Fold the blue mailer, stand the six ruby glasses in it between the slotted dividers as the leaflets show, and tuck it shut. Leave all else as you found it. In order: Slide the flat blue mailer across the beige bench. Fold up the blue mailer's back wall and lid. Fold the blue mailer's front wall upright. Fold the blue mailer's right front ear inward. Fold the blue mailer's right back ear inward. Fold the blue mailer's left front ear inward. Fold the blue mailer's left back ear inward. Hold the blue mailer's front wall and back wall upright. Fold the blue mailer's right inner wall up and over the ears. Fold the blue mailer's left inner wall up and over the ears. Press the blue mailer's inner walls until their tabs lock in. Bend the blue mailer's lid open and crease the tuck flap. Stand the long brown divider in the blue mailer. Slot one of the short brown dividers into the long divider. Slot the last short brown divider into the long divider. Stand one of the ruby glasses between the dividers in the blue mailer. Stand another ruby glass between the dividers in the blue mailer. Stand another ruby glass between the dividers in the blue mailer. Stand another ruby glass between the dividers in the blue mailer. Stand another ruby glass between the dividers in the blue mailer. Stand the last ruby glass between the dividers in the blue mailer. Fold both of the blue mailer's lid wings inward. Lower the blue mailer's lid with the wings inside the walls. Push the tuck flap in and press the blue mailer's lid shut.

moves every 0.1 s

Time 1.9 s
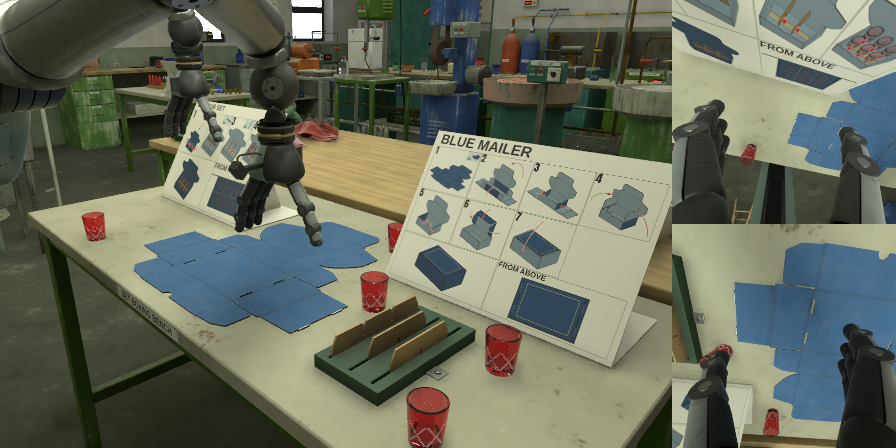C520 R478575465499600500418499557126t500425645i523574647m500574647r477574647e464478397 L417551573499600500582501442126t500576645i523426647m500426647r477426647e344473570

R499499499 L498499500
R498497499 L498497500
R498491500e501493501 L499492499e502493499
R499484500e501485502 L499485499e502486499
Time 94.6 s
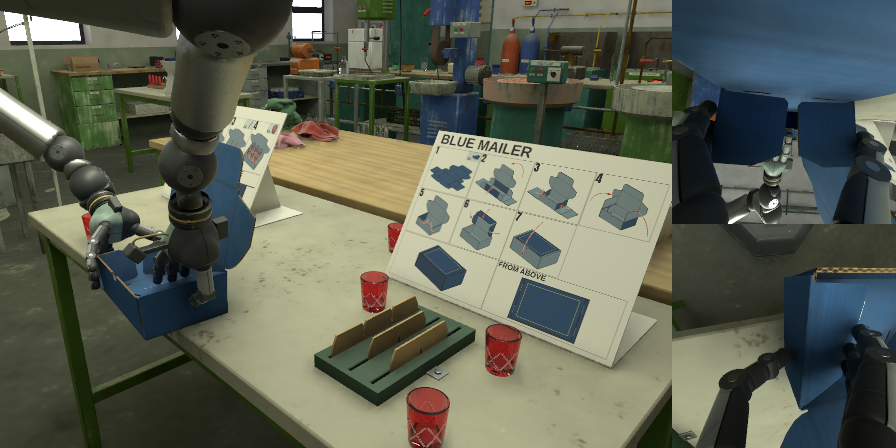C520 R445597440492598517434482573060t500499640i523580644m500576646r477577645e481489369 L411596480560547435574500568126t500589637i523420643m500417642r477413638e308509520

R500517501485501489500i500496502
R500514499492501493500m500496501
R500507498496500497500m500500499e494502516
Rm500505497e498497507
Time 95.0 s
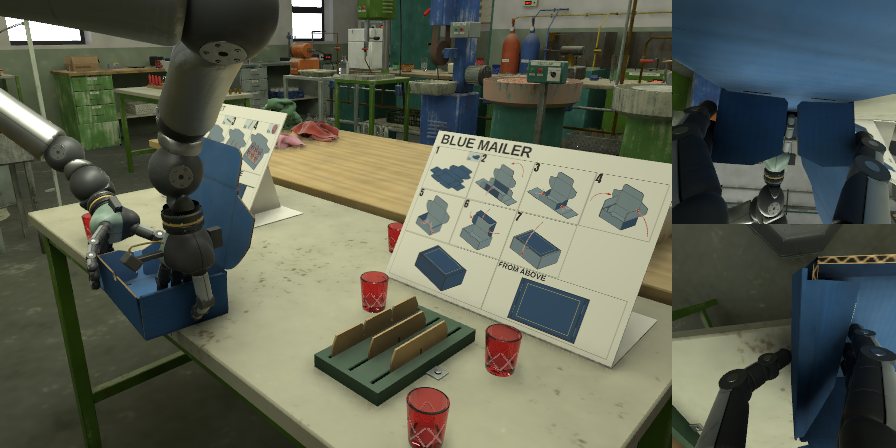C520 R446602441502600503434499575057t500500640i523577646m500574647r477576645e476491384 L411596480560547435574500568126t500589637i523420643m500418642r477413639e308509520

R501499498m500505497
Rt500501499m500504497
Rt500500501i500498500m500499499r500497500
Rm500486505r500487504
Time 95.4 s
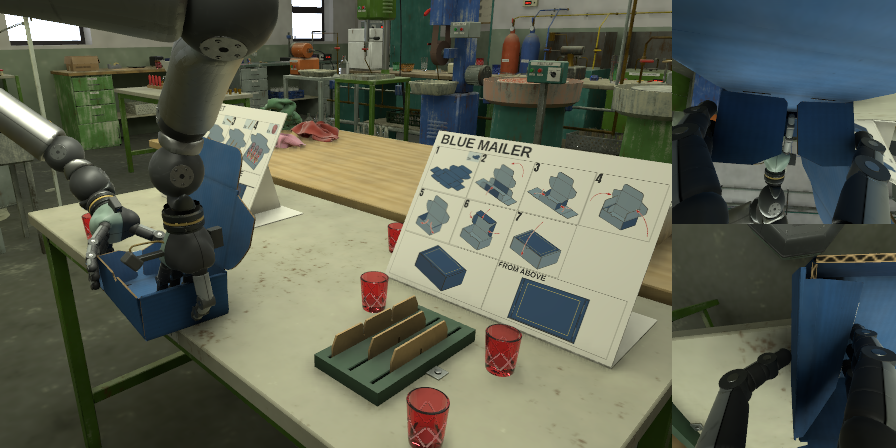C520 R446602440502600502433500575061t500499640i523577645m500578644r477576645e476490384 L411596480560547435574500568126t500589637i523420643m500418642r477413639e308509520

Rm500486505r500486505
Rt500502498m500486504r500486504
Rt500504496m500486504r500486504 Lt500500499i500494496m500495496
Rm500486503r500486503 Lt500501499i500493496m500494496
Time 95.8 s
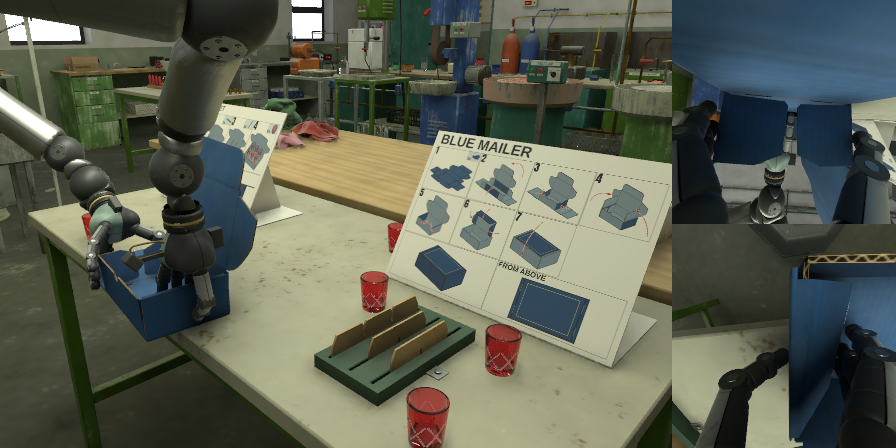C520 R446602440502600502433500574050t500498640i523575645m500565648r477566649e476490385 L411596480560547435574500568126t500588637i523419642m500418642r477413639e308509520

Rt500506495m500486503r500486503
Rt500507494m500486502r500486502
Rt500508495m500486502r500486502
Rt500508496m500486502r500486502
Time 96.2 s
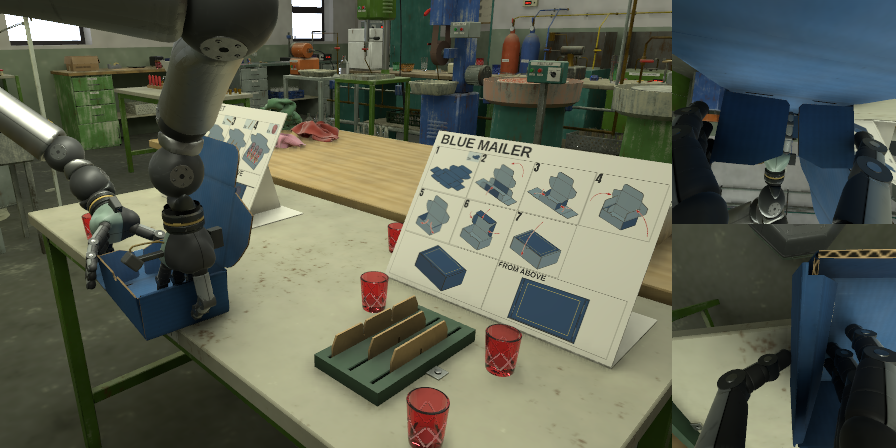C520 R446602440502600502433500574036t500501637i523575645m500555651r477554651e476490385 L411596480560547435574500568126t500589637i523413639m500413639r477413639e308509520

Rt500497505m500486501r500486501
Rt500495506m500486501r500486501
Rt500495506m500486500r500486500
Rt500495505m500486500r500486500
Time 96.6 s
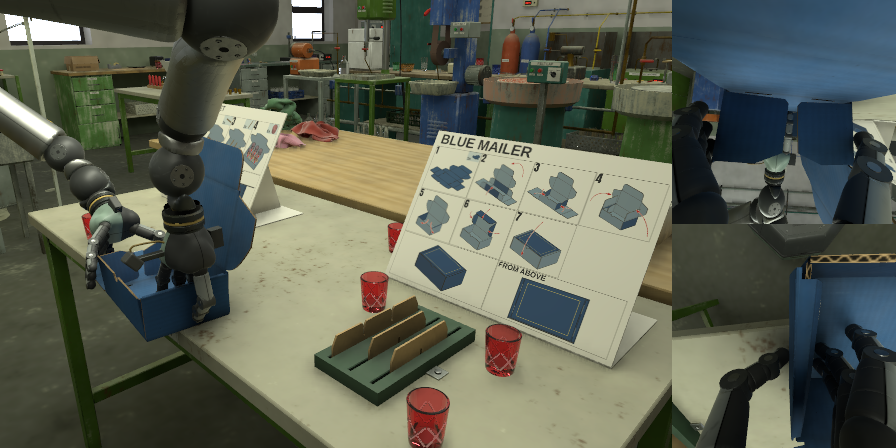C520 R446602440502600502433500574028t500497643i523575645m500543652r477541652e476490384 L411596480560547435574500568126t500589636i523413639m500413639r477413639e308509520

Rt500498502i500496501m500498499r500500499
Rt500501499i500490503m500486499r500486499
Rt500503497i500486504m500486498r500486498
Ri500486504
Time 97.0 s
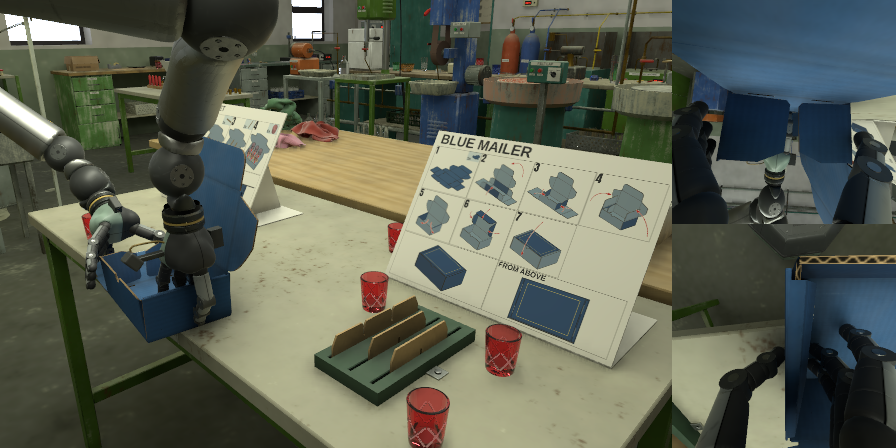C520 R446602440502600502433500574025t500493645i523567648m500536651r477534652e476490384 L411596480560547435574500568126t500589636i523413639m500413639r477413639e308509520

Ri500486503m500492499r500486498
Ri500486502m500495499r500486497
Ri500486502m500496500
Ri500486501r500487498
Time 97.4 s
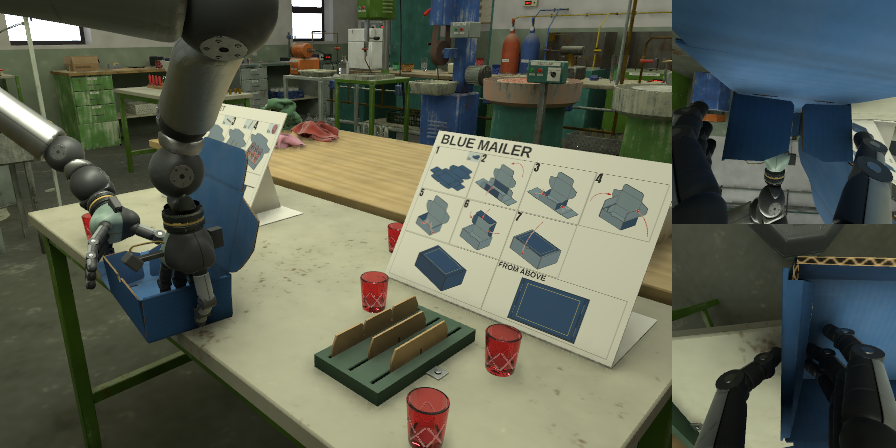C520 R446602440502600502433500574025t500491645i523551651m500534651r477531651e476490384 L411596480560547435574500568126t500589636i523413639m500413639r477413639e308509520

Ri500486500r500488498
Ri500486500
hold
hold
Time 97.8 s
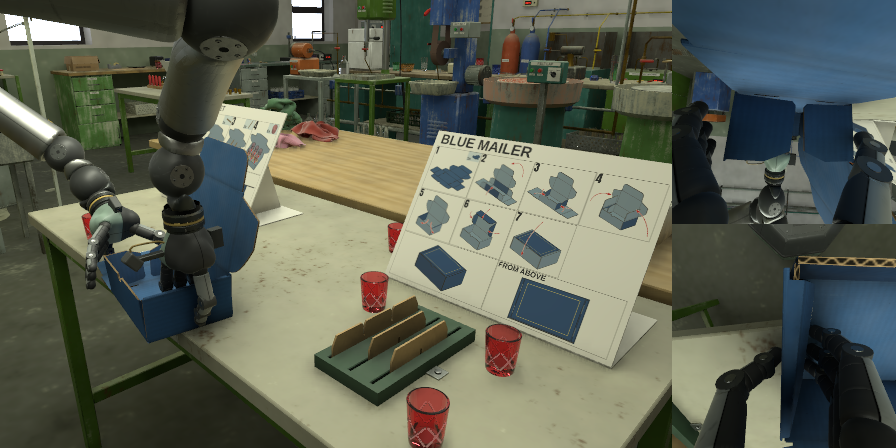C520 R446602440502600502433500574026t500491645i523537651m500534651r477530651e476490384 L411596480560547435574500568126t500589636i523413639m500413639r477413639e308509520

Ri500486498
hold
hold
Ri500490499m500496500r500490498
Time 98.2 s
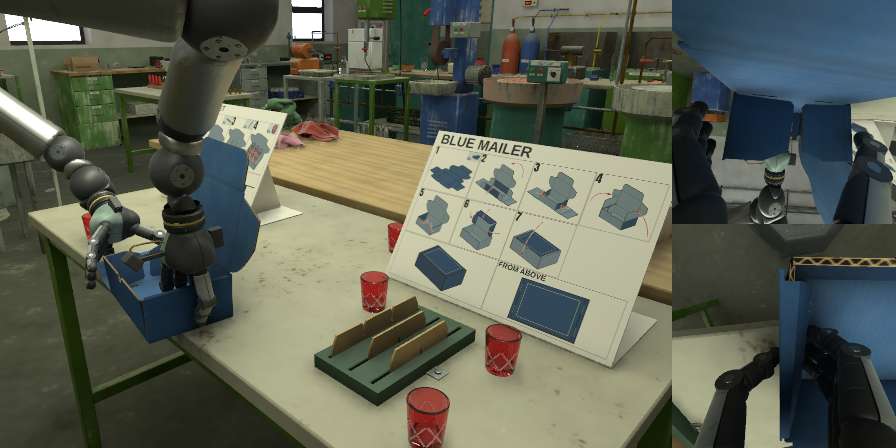C520 R446602440502600502433500575025t500490645i523533651m500532651r477528651e476490384 L411596480560547435574500568126t500589636i523413639m500413639r477413639e308509520

R500500498t500508497i500492499m500494499r500491498
Rm500492499
hold
hold
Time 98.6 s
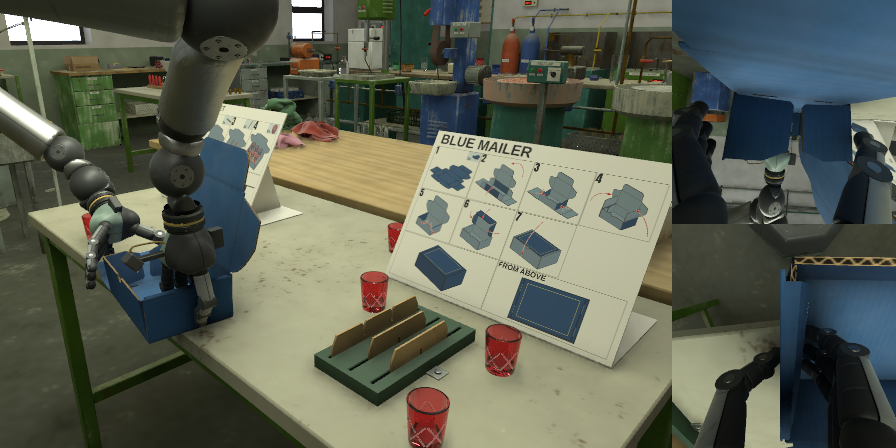C520 R446602440502600502433500575021t500490645i523532651m500529651r477527651e476490384 L411596480560547435574500568126t500589636i523413639m500413639r477413639e308509520

hold
Ri500500498m500501498r500498498
Ri500486497m500486497r500487497
hold
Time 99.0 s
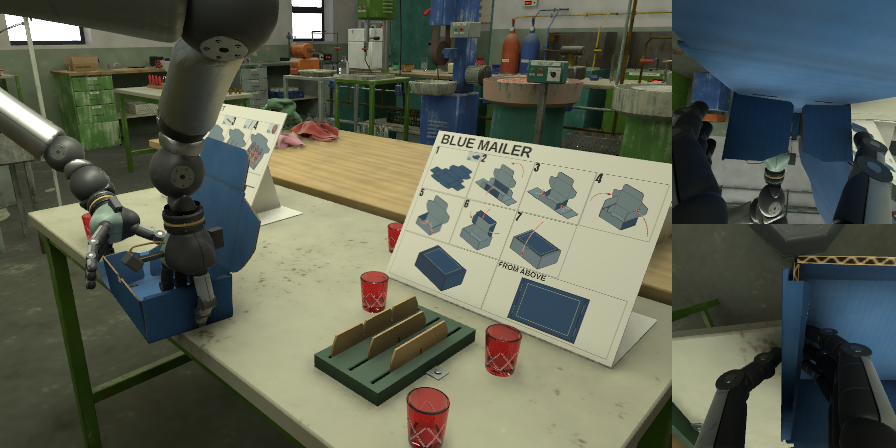C520 R446602440502600502433500575021t500491644i523532650m500530650r477527650e476490384 L411596480560547435574500568126t500589636i523413639m500413639r477413639e308509520

Rr500486497
Rt500507497i500491499m500491498r500491498
Rt500508497i500495499m500495499r500495499
hold
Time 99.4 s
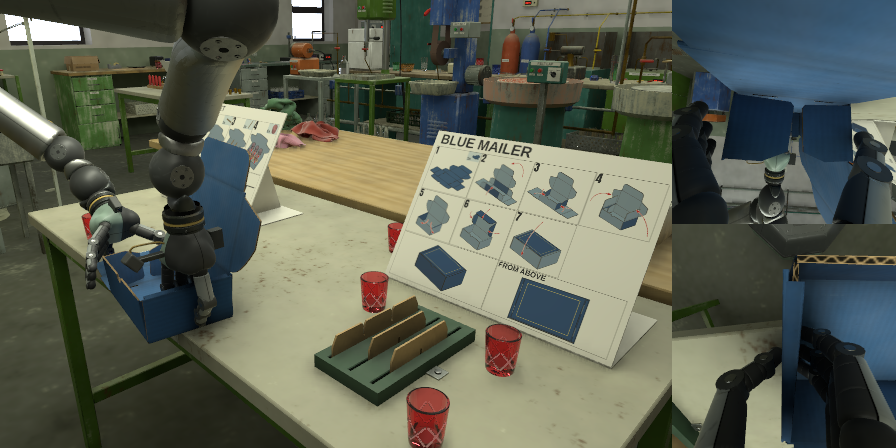C520 R446602440502600502433500575013t500491644i523525650m500522650r477520649e476490384 L411596480560547435574500568126t500589636i523413639m500413639r477413639e308509520

hold
hold
Ri500488498m500487496r500487496
Ri500487497
hold
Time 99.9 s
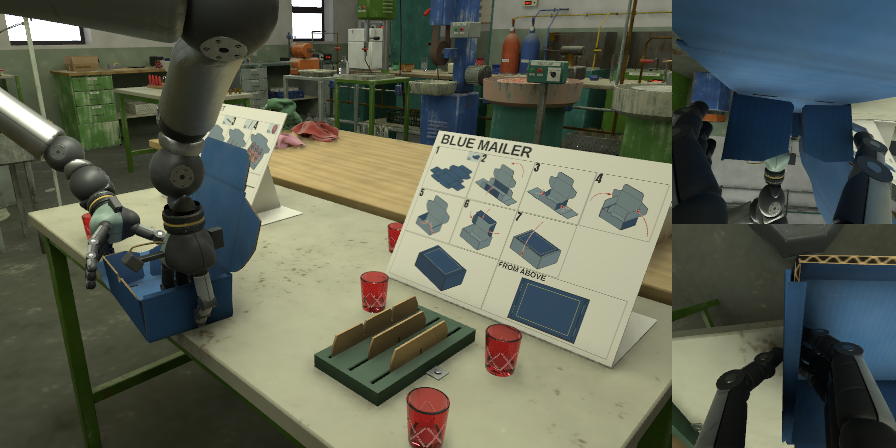C520 R446602440502600502433500575006t500493644i523520649m500517648r477515648e476490384 L411596480560547435574500568126t500589636i523413639m500413639r477413639e308509520

Rm500491497r500494498
Rm500493498r500496499
hold
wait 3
Lt500503498i500496497m500496497r500496497
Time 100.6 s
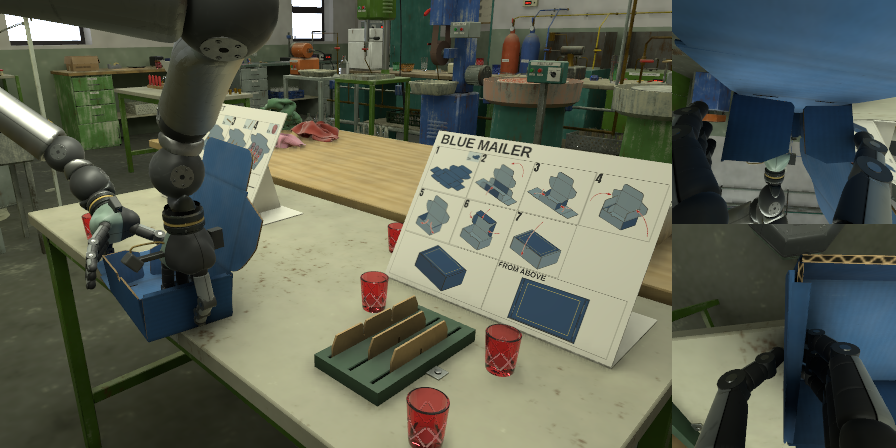C520 R446602440502600502433500575005t500493644i523518649m500516648r477514648e476490384 L411596480560547435574500568126t500589636i523413639m500413639r477413639e308509520

Lt500507495i500493495m500493495r500492495
Lt500510492i500489493m500489493r500489493
Lt500512490i500488492m500488492r500487492
Li500491494m500491494r500491494
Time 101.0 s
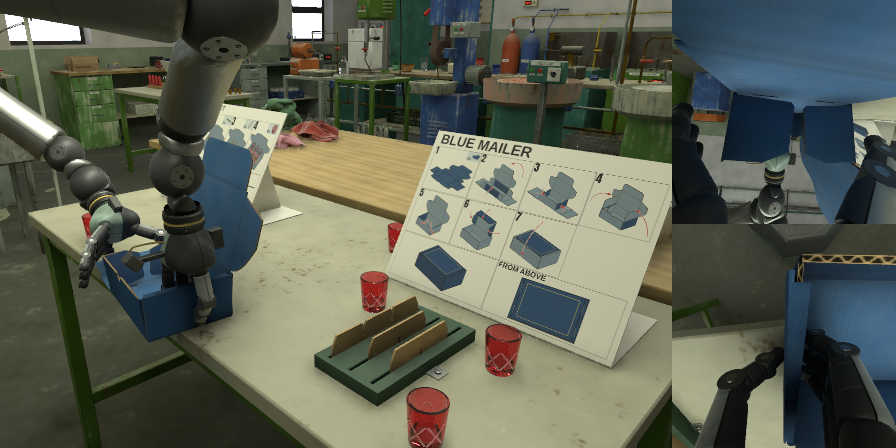C520 R446602440502600502433500575005t500493644i523518649m500516648r477514648e476490384 L411596480560547435574500568126t500599629i523401631m500401631r477400631e308509520

hold
hold
hold
hold
L493495507t500500499
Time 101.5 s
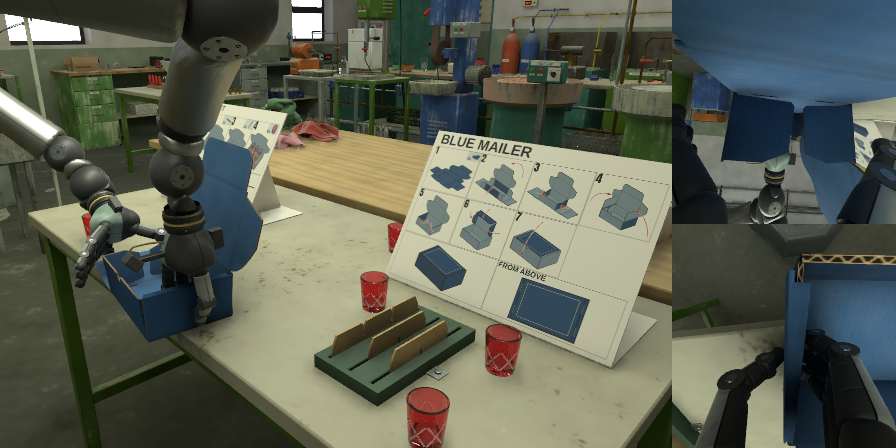C520 R446602440502600502433500575005t500493644i523518649m500516648r477514648e476490384 L411596480560547435574500568126t500603626i523398629m500399629r477398629e308509520

L486491516
L479487525501500501500
L474482528504500503500
L470470520511500510500
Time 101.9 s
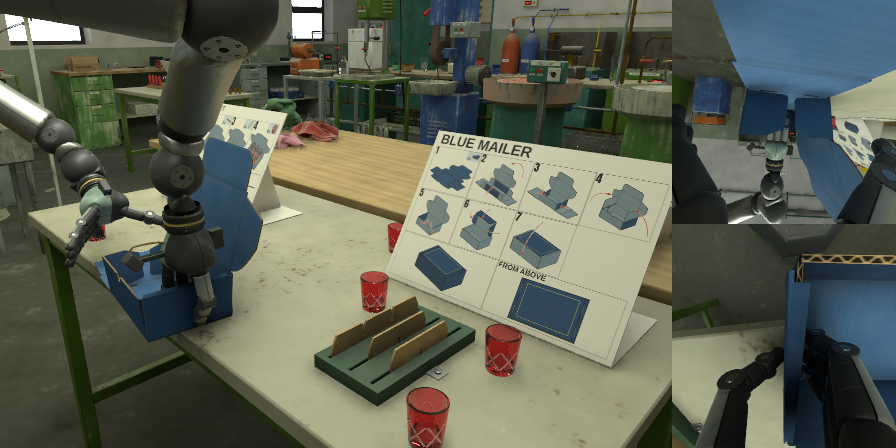C520 R446602440502600502433500575005t500493644i523518649m500516648r477514648e476490384 L401589491558553438573500568126t500602625i523398629m500399629r477397629e300502521

L467462510518498519500
R502499501500497500500 L466466505515491523500
R504499503501493500500 L467476504508482524500
R505499504501491500500 L471489505500475521500
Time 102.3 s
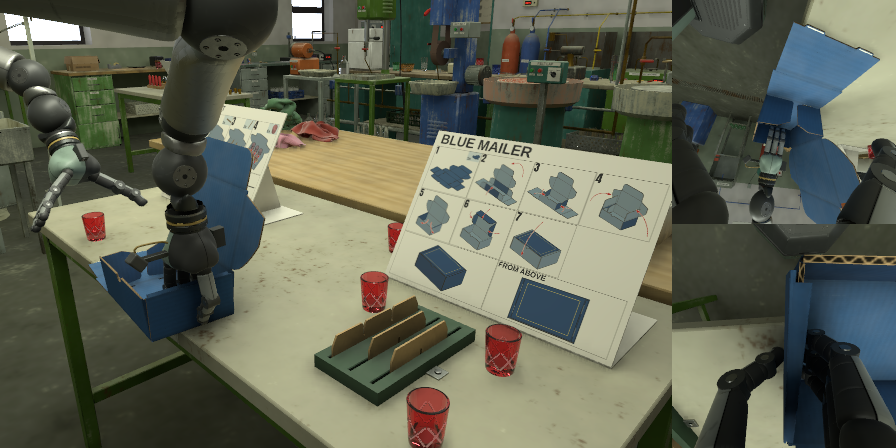C520 R447602441502600503429500570005t500493644i523518649m500516648r477514648e476490385 L386577495545579459558510581126t500602625i523398629m500399629r477397629e286487521

R505499504500492500500 L477499507494472517500
R503500503500495500500 L479504507490470516500
L480504506490469515500
L480503505491469514500
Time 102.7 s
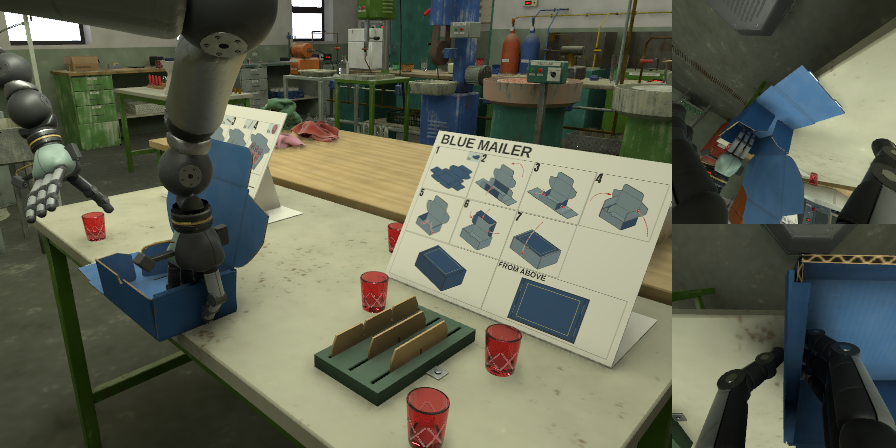C520 R448602443502600503424500566005t500493644i523518649m500516648r477514648e476490385 L377579498543584468511530595126t500602625i523398629m500399629r477397629e279486518

L479503505491469515500e490496496
L480504505490469515500e492495497
R500499499 L481504506491470514500e496498498
R500499499 L483503505492474512500e496498498
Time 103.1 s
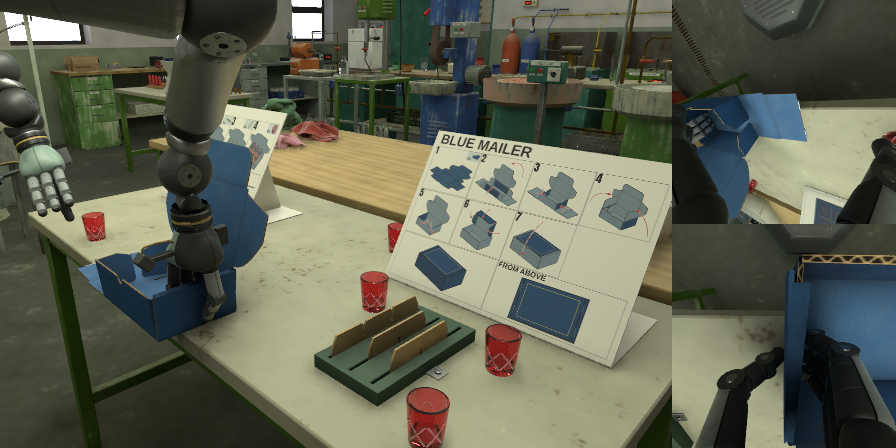C520 R448602443502600503425500566005t500493644i523518649m500516648r477514648e476490385 L368581501537589474462540583126t500602625i523398629m500399629r477397629e274484516

L488502503494481509500
L494501501497490505500
hold
hold
hold
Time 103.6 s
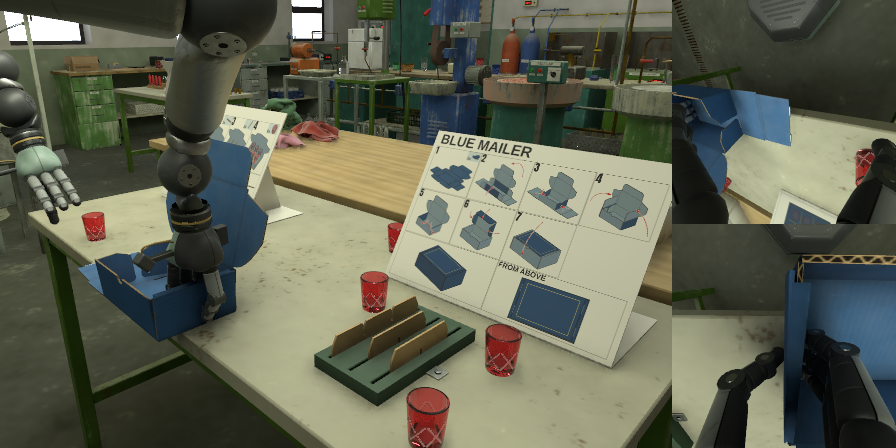C520 R448602443502600503425500566005t500493644i523518649m500516648r477514648e476490385 L366582502535590475449541576126t500602625i523398629m500399629r477397629e273484516

hold
hold
L500498498
hold
L500499498
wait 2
